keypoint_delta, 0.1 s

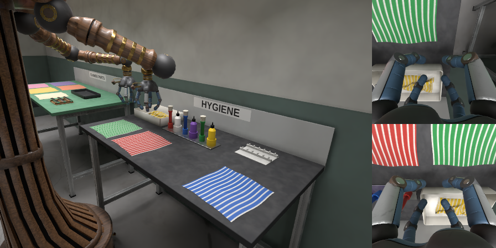R -235 393 1437, 0 100 1, 2 -1 100, 64, tips 0 -42 179, 42 0 179, 0 42 179, -42 0 179. L -401 393 1602, 1 100 1, -100 1 2, 63, tips 0 42 179, 41 0 179, 0 -41 179, -42 0 179. Base. Camera 529, 1 33 94, 100 -2 0

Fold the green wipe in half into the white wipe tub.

R476510473498499494499500503t500500500i500500500m500500500r500500500 L473510477498499499498500499t500500500i500500500m500500500r500500500 B500500500
